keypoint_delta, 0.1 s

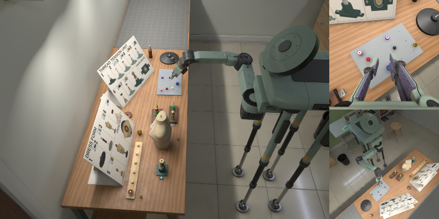R 36 1255 1417, -35 88 32, 59 -6 80, 28. Base. Camera 1360, -2 75 66, 100 2 0

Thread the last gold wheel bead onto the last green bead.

R491499564526514484527514483 B500500500
